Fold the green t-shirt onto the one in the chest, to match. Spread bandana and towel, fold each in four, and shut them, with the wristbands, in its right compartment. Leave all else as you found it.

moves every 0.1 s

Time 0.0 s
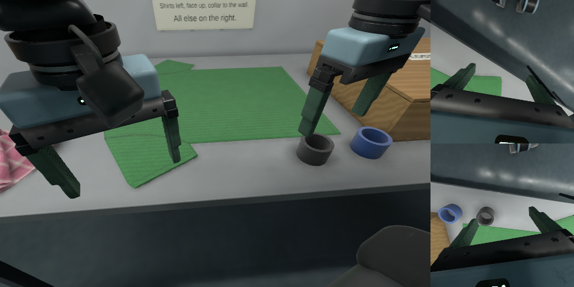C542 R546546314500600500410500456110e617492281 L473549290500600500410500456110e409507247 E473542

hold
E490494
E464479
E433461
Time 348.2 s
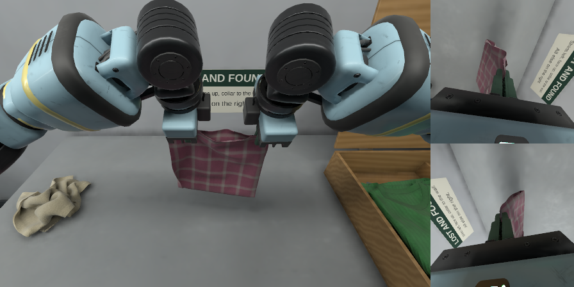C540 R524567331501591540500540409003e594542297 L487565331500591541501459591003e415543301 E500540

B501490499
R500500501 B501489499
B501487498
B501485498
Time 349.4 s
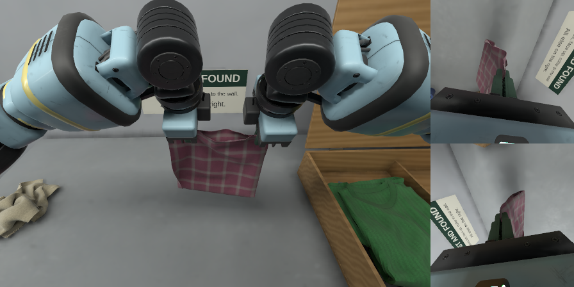C540 R524567331501591540500540409003e593542296 L487565331500591541501459591003e414543301 E500540

B502471497
B502470497
B502469497
B502468496
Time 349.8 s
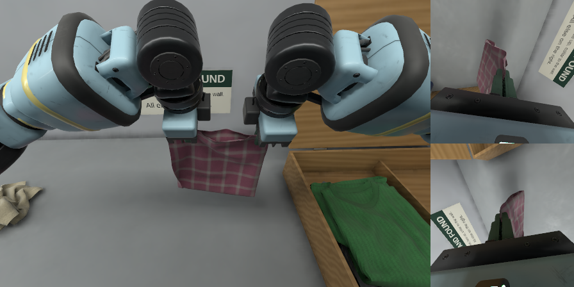C540 R524567331501591540500540409003e593542297 L487565331500591541501459591003e413543301 E500540

B502466496
B502465496
B502465496
B502464496
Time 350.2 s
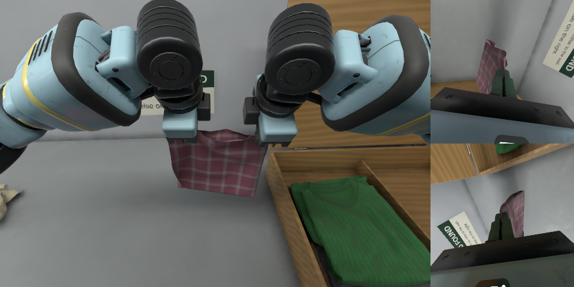C540 R524567331501591540500540409003e594542297 L487565331500591541501459591003e415543301 E500540

B502463496
B503462496
B503461496
B502461496
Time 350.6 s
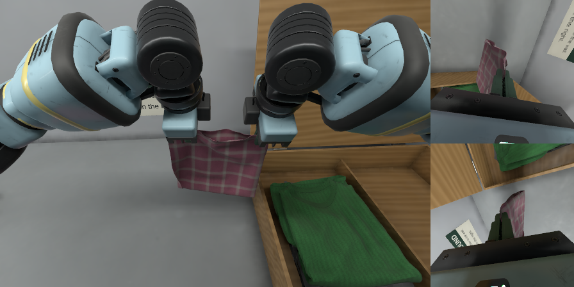C540 R524567331501591540500540409003e592542296 L487565331500591541501459591003e413543301 E500540

B502461496
B503460496
B503460496
B503460496
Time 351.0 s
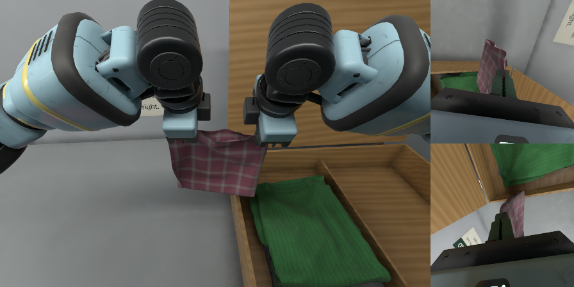C540 R524567331501591540500540409003e595542297 L487565331500591541501459591003e415543302 E500540

B502460495
B502460495
B502459496
B503459496
